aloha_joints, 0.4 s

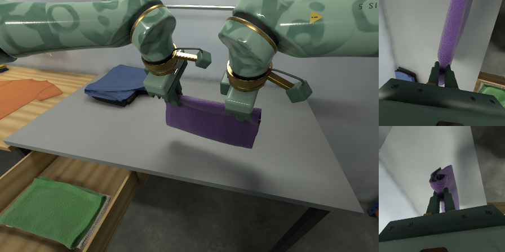R joints 131 18 -103 99 -122 102 154, 562 -61 1007, 41 -13 -90, -87 26 -43, 12. L joints 126 30 -100 97 -116 87 116, 607 102 1005, 41 -11 -91, -87 25 -42, 13. Torso joints 210. Base. Head 8 40. Camera 209 13 1252, 76 11 -64, 14 -99 0
[2.200, 0.526, -1.742, 1.686, -2.030, 1.524, 2.029, 0.12, 2.291, 0.307, -1.794, 1.721, -2.135, 1.789, 2.687, 0.10, 0.210, 0.000, 0.000, 0.000, 0.141, 0.698]

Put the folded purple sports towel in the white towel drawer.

[2.200, 0.524, -1.742, 1.687, -2.034, 1.523, 2.033, 0.07, 2.291, 0.309, -1.794, 1.723, -2.137, 1.788, 2.688, 0.06, 0.210, -0.077, 0.049, 0.034, 0.142, 0.698]
